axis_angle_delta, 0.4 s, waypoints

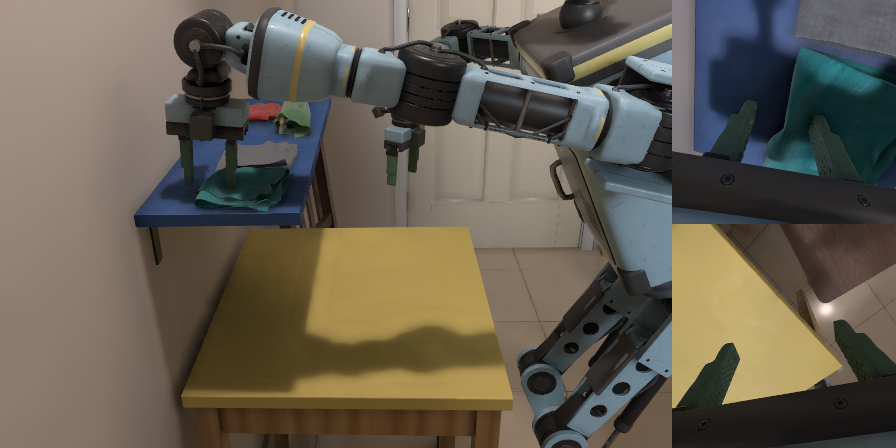R 399 -259 141, 6 0 -100, -50 -87 -3, 92. L 703 279 353, 11 -4 -99, -99 -1 -11, 52. Base. Camera 435 1187 715, 8 -90 -44, -100 -6 -5

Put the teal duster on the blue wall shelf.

left position: -0.4 0.0 1.0; rotation: -0.62 0.79 0.01 0.7; gripper: 5.8
base: 0.0 0.0 0.0
